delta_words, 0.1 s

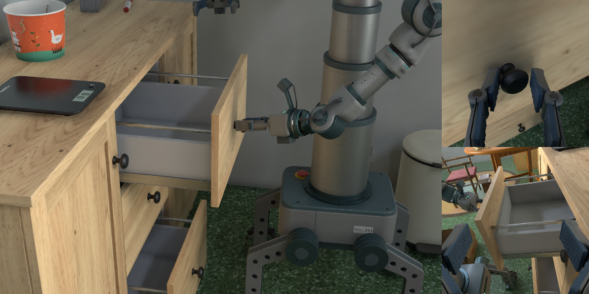R -15 458 1751, -12 13 -98, -98 12 14, 96. L 70 648 1400, -82 27 51, 57 20 80, 35. Base. Camera 1313, 1 45 89, 100 -1 0

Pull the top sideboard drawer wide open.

R right 1 tipaway 0 L right 51 down 2 near 7 tipright 1 close 34 B500500500
